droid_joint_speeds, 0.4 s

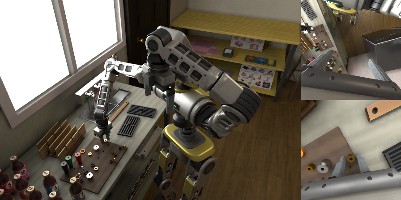R joints 73 75 -122 104 -111 45 111, 302 -391 26, 0 1 -100, -95 -32 0, 35. L joints 155 32 -99 89 -33 115 -114, 280 136 643, 0 0 -100, 0 100 0, 110. Torso joints 486. Base. Camera 665 661 1124, -45 -67 -59, -82 57 -1

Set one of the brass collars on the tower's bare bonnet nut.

[0.00, 0.00, 0.00, 0.00, 0.00, 0.00, 0.00, 1.00, 0.00, 0.00, 0.00, 0.00, 0.00, 0.00, 0.00, 0.00, 0.000, 0.000, 0.000, 0.000]
